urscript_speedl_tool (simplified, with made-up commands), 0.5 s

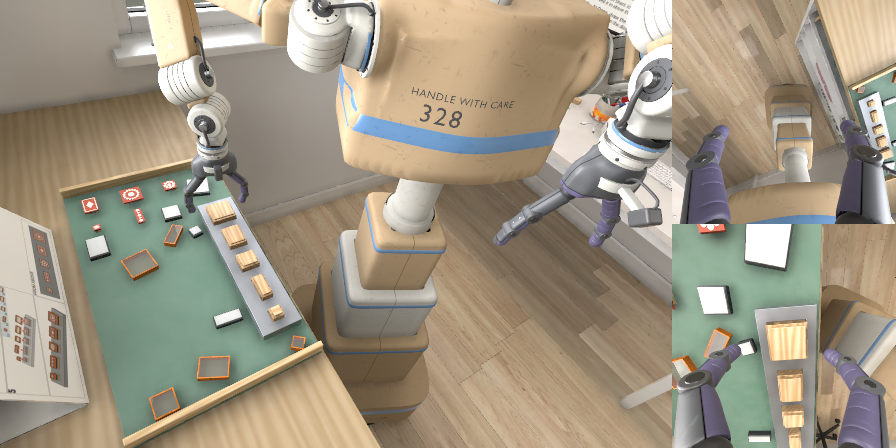R -171 692 660, 0 100 0, 91 0 42, 98, tips 0 -59 146, 0 55 147. L 362 381 362, 0 100 0, -100 0 -10, 126, tips 0 75 146, 0 -74 147. Base. Camera 767, 11 74 67, 99 -15 0

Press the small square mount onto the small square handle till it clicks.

right: speedl(in_tool([-0.007, -0.019, -0.001, 0.00, 0.00, 0.39]), a=5)
right: rq_move(128)
right: set_thumb([0.000, 0.024, -0.001])
right: set_index([0.000, -0.038, -0.032])
left: speedl(in_tool([0.000, 0.000, 0.000, 0.00, 0.00, 0.00]), a=5)
left: rq_move(0)
left: set_thumb([0.000, 0.000, 0.000])
left: set_index([0.000, 0.000, 0.000])
set_base([0.000, 0.000, 0.000])
